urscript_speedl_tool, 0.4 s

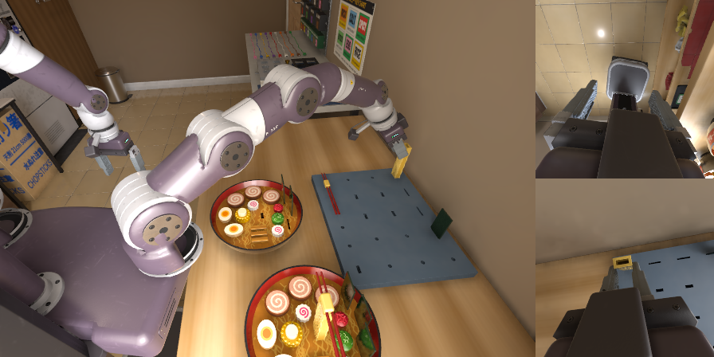R 376 469 636, 57 82 6, 10 0 -100, 27. L -441 490 598, 0 100 0, 99 0 -10, 94. Base. Camera 594, -2 67 75, 100 3 0

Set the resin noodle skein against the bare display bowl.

speedl(in_tool([0.027, 0.001, -0.046, 0.00, 0.00, 0.00]), a=5) # right
rq_move(254) # right
speedl(in_tool([0.001, 0.001, 0.000, 0.00, 0.00, 0.00]), a=5) # left
rq_move(0) # left
set_base([0.000, 0.000, 0.000])
